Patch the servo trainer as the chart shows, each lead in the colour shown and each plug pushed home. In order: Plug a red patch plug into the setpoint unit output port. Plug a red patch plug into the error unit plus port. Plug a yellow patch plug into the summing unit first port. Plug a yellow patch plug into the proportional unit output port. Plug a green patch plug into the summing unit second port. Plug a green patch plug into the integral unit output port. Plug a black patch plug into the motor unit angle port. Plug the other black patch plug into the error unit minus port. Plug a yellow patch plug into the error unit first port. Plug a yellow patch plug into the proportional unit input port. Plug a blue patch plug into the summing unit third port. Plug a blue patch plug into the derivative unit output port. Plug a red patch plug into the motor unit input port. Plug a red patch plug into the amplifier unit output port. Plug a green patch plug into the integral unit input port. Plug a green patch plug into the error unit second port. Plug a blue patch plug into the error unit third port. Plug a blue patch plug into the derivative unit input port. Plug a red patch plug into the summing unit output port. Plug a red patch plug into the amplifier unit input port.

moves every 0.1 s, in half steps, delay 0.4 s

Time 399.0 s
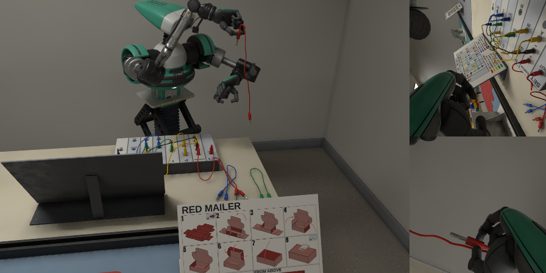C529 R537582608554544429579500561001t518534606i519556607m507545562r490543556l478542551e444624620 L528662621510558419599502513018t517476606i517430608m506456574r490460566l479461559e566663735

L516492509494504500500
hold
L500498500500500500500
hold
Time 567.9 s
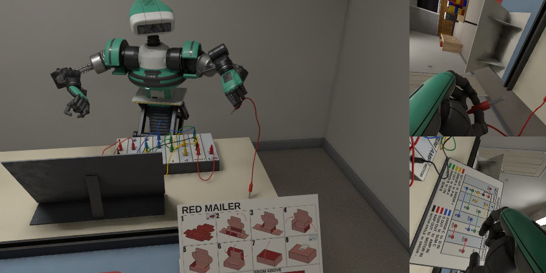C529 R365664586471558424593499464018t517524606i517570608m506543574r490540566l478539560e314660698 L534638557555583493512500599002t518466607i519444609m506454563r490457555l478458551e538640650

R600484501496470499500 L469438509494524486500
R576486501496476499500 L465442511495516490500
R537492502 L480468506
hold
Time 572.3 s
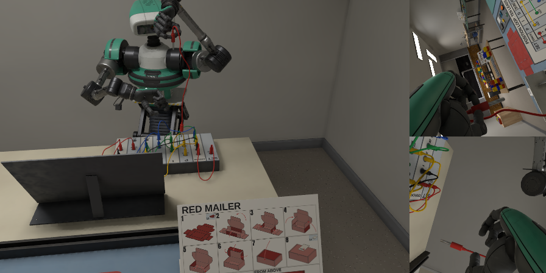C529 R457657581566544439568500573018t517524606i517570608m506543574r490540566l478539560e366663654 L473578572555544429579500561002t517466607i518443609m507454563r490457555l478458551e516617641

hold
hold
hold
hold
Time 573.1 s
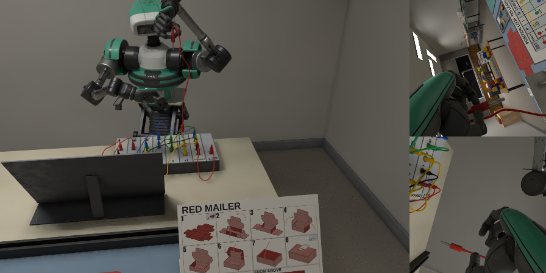C529 R457657581566544439568500573018t517524606i517570608m506543574r490540566l478539560e366663654 L473578572555544429579500561002t517466607i518443609m507454563r490457555l478458551e516617641

R515500495500516500500t499494500i499506499
R525498491499524499500i499506500
R531498488500530497500e497498500
R534500488500532497500
R534498488500532497500
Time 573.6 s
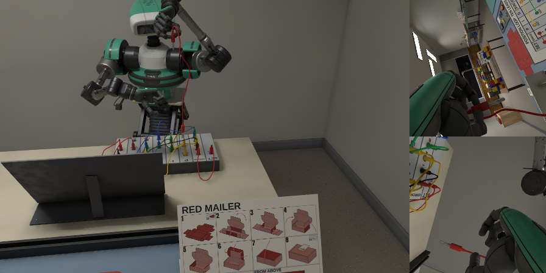C529 R458657581565544438569500572019t517523606i517571608m506543574r490540566l478539560e366664654 L473578572555544429579500561002t517466607i518443609m507454563r490457555l478458551e516617641

R535498489500532497500
R535500489499534499500
R536500488499534499500
R535498486500532497500
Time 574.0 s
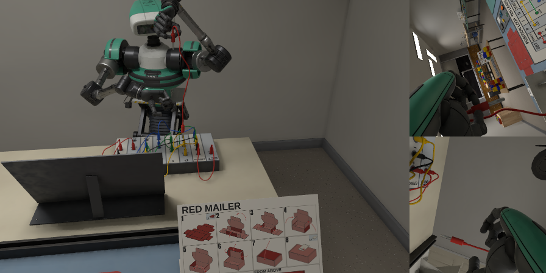C529 R463657578551543426582499557027t516518606i516576608m506543574r490540566l478539560e366663654 L473578572555544429579500561002t517466607i518443609m507454563r490457555l478458551e516617641

R529498489500526497500
R521498492499520499500
hold
R501500499500504500500
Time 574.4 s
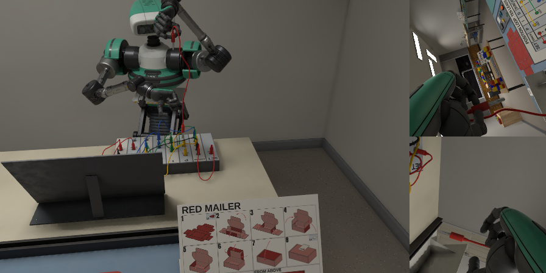C529 R470657575533543416594498535027t516518606i516576608m506543574r490540566l478539560e370662652 L473578572555544429579500561002t517466607i518443609m507454563r490457555l478458551e516617641

hold
hold
R503510497500500503500t501502500i501497500
R507522493500500506500t500502500i500498499
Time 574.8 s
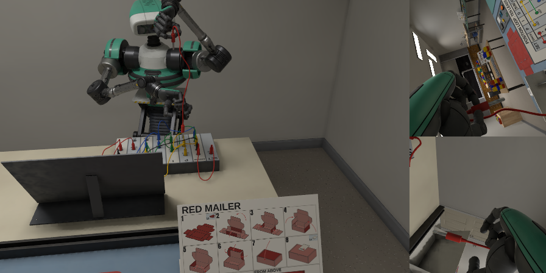C529 R474657573521542412598497521027t516518606i516576608m506543574r490540566l478539560e375661652 L473578572555544429579500561002t517466607i518443609m507454563r490457555l478458551e516617641

R512536487502500510500t501508499i501492498m501500498r500500498l501501498
R514544483502500513500t500502500i500499500m501500500r500501500l501500500
R512538484502500510500t501505499i501494499m500500499r500500499l501500499e517490497
R507528490502500507500t500497501i500501501m500500501r500500501l500500501e508486497
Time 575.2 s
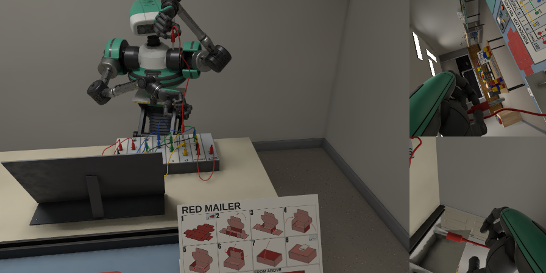C529 R474658572520543412598498521026t516518606i516576608m506543574r490540566l478539560e375661652 L473578572555544429579500561002t517466607i518443609m507454563r490457555l478458551e516617641

R504512496t500501500i500498500e503490497
R501504501t500498501i499503501 Lt499491496
Rt500499500
R499498499
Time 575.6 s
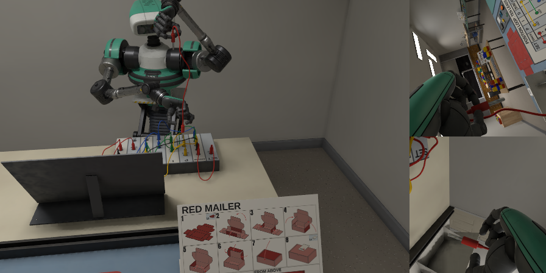C529 R477666569517545412598505521019t517523606i517571607m506543573r490540565l479539559e379660651 L473578572555544429579500561002t517466607i518443609m507454563r490457555l478458551e516617641

hold
Rt500503500i500497500
R504498493t501505500i501495500 Lt500492496i502509494
R505498486e508482494 Lt500493497i502509495
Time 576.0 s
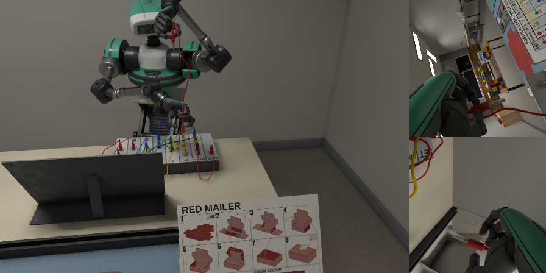C529 R477668569516545412598506521020t517522606i517572607m506543574r490540566l479539559e380659651 L473578572555544429579500561002t516466607i518443609m507454563r490457555l478458551e516617641

R504498487i501495500e507478493 Li502508495
R501498490i500495500e501482496
Rt500502500i500495500e500488497
Rt500503500i500495500 Lt500494497i501507496
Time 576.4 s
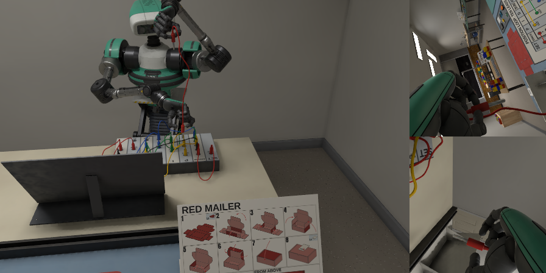C529 R477668568516546412598506521017t517524606i517569608m506543574r490540566l479539559e380659651 L473578572555544429579500561002t516466607i518443609m507454563r490457555l478458551e516617641

Rt500503500i501495500
Rt500504500i501495500
R500500500t500504500i501495500
Rt500504500i500495500
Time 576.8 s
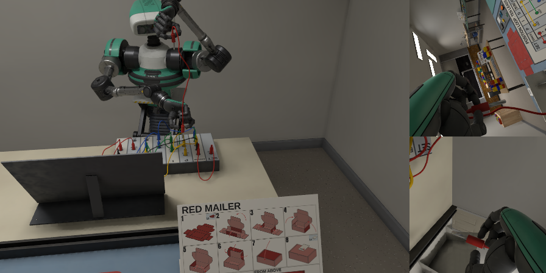C529 R478668566516546412598506521010t517528606i518563608m506543574r490540566l479539559e381655650 L473578572555544429579500561003t516466607i519443609m507454563r490457555l478458551e516617641

Rt500500499i500499499
Rt501504497i501495496m500500498r500500498l500500498
Rt501509495i502491494m500500497r500500497
Rt501510495i502491495m500500497r500500497l501500497 L499502501499502501500
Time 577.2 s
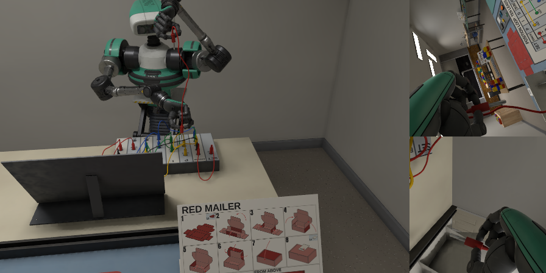C529 R478668566516545412598506521004t517532607i519558608m506543574r490540566l479539559e381655650 L473578572555544429579500561003t516466607i519443609m507454563r490457555l478458551e516617641

Rt501510495i502488494m500500497r500500497 L487516502499508501500
R496500502t500507497i501491496m500500497r500500497l501501497 L476536502500514500500
R478500506500502500500t500504498i499494497m500500497r500500497 L463558504500524500500
R455500513m500500497r500500497l500500498 L455576504500530500500
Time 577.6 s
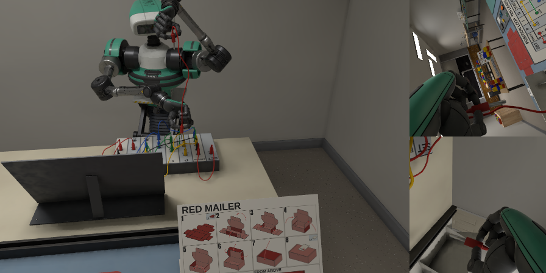C529 R478668565516545412598506521002t518533606i519557607m506543572r490540564l478539558e381655650 L473578572555544429579500561003t516466607i519443609m507454563r490457555l478458551e516617641

R428500520500502500500m500500497r500501497l500500498 L453588503500532500500t501493497e536562506
R406502524500504500500i501493496m500500497l500500498 L456590503500532500500t501492496i501509495
R396502526500506497500t501506497i502492496m500500497r499501498l500501498e409528529 L460592504500530500500t501491495i501510494
R395502524t501507496i502491495m500501498r499501498e412528535 L463594504500528500500t501490494i501511493
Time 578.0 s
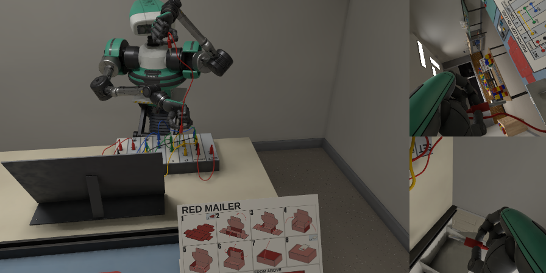C529 R476668566516545412598506521001t518534606i519557608m507543568r490540561l479540555e379656650 L468586573547544424585500553003t516466607i519443609m507454563r490457555l478458551e518623640

R393502520500504500500t501508496i502490494l500501499 L468596502500528500500t501491495i502510494
R394502516500506500500t501509495i502489493m500501499r500501499l500501499 L469598501501528499500t501492496i502509495
R393500514501506499500t501511494r500502499 L472598501500526500500t500494497i501508495
R393502514501506499500i501488493 L473598502501526501500i500507496
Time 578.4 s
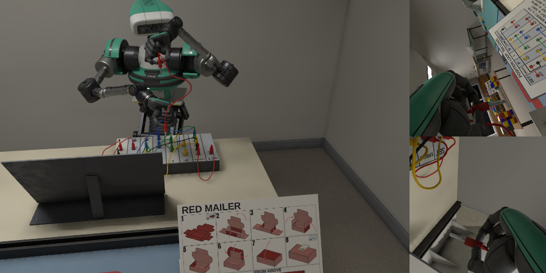C529 R458668571513545412598506518001t518534606i519557608m507543564r490541558l479540552e362660654 L458605573529543415595500532002t516466607i519443609m507454563r490457555l478458551e525636642

R393502514499508499500 L476598502500524500500
R394502516500508497500 L477600501500524500500
R393502514501508499500 L479602499500524500500
R393502514501510499500 L482600499500522500500
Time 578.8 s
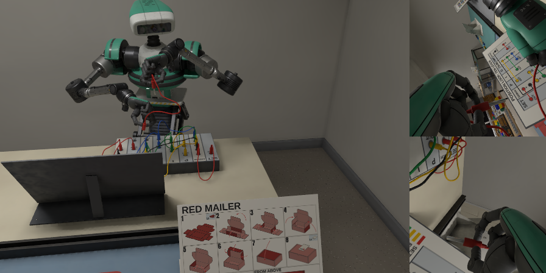C529 R433668575510545411599505514002t517533607i524556608m507545563r490543556l478542551e340663665 L449628573509543410599500510002t517466607i518443609m507454563r490457555l478458551e533651648

R396504514500512497500 L484600499500522500500
R404506514498514496500 L486598500500520500500
R428508509500516497500 L489580500500516500500
R458506504500516497500 L492558500500512500500
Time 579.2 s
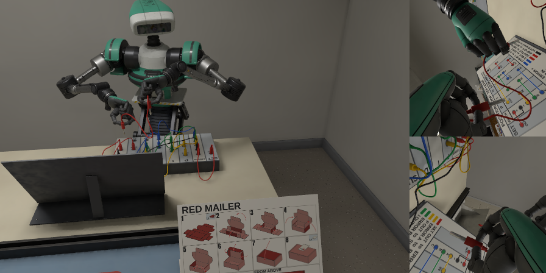C529 R413669577507544411600503509001t518534607i518556608m507545563r490543556l478542551e329662675 L444647573495543410600500495002t516466607i518443609m507454563r490457555l478458551e536658653

R483504500t501507496i502492495 L496530499500508500500
Rt500504498i501494497
hold
Ri501494496
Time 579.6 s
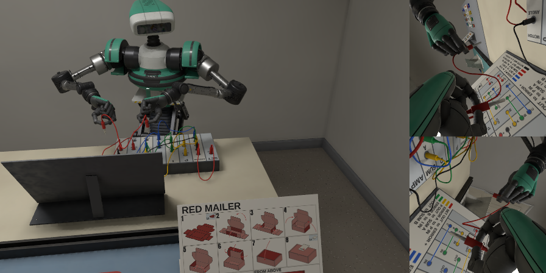C529 R393670580499544410600501499001t518534607i518556608m507545563r490543556l478542551e319660687 L441667574483543412598500481002t516466607i518443609m507454563r490457555l478458551e538664657

hold
hold
hold
hold
